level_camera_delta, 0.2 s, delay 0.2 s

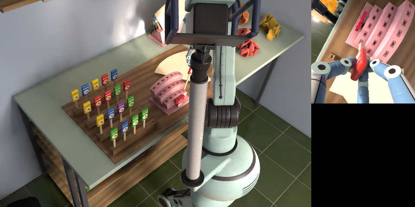R 248 1035 1258, -24 94 -24, -68 1 73, 6, tips 0 -19 146, 5 3 146, -6 3 146. Base. Camera 1242, 4 73 69, 100 -6 0

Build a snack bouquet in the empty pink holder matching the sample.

R497508497t500514493i482489486m517490487
